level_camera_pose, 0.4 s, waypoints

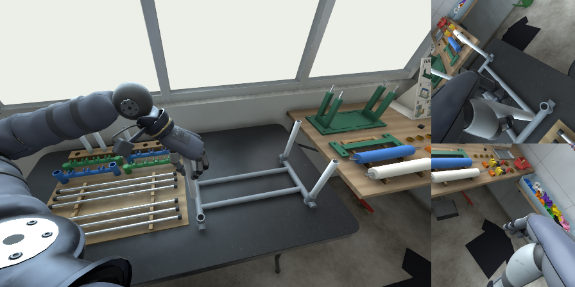R 540 274 24, 0 100 0, 81 0 58, 96, tips 15 -12 123, 21 106 124, 4 106 125, -13 107 122, -28 104 102. L -70 382 296, -5 100 3, -99 -6 11, 13, tips 15 -32 124, 24 -60 125, 6 -61 124, -10 -42 56, -22 -42 51. Base. Head 26 43. Camera 618, 0 68 73, 100 0 0
R635569256500600500581500558096t500500500i500500500m500500500r500500500l500500500 L483596324495600503401494511013t500500500i500500500m500500500r500500500l500500500 B500500500 E500500

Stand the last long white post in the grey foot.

L488605315496600504405495531000t501491497i499504499m500502499r500501501
